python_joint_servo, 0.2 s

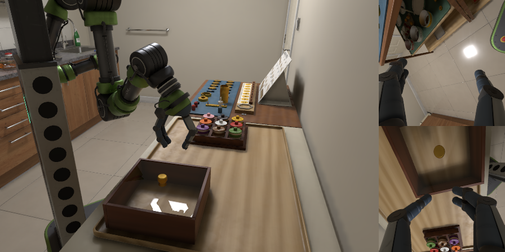R joints 87 -1 133 20 -96 158, 137 -587 166, 1 0 -100, -56 83 0, 40, tips 0 -29 146, 12 28 147, -12 28 147. L joints -1 -35 139 0 -109 1, 307 218 57, 57 0 -82, -82 0 -57, 126, tips 0 75 145, 12 -74 147, -12 -74 147. Torso joints 642. Base. Camera -215 -1165 510, 52 76 -40, 82 -57 1
right.servo_j([1.523, -0.025, 2.329, 0.348, -1.676, 2.753])
right.gripper.move(0.040)
right.move_thumb(0.000, -0.029, 0.146)
right.move_index(0.012, 0.028, 0.147)
right.move_middle(-0.012, 0.028, 0.147)
left.servo_j([-0.013, -0.606, 2.421, 0.001, -1.910, 0.010])
left.gripper.move(0.126)
left.move_thumb(0.000, 0.075, 0.145)
left.move_index(0.012, -0.074, 0.147)
left.move_middle(-0.012, -0.074, 0.147)
torso.move(0.642)
base.move(0.000, 0.000, 0.000)

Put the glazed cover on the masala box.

right.servo_j([1.651, 0.046, 2.247, 0.325, -1.655, 2.763])
right.move_thumb(0.000, -0.028, 0.145)
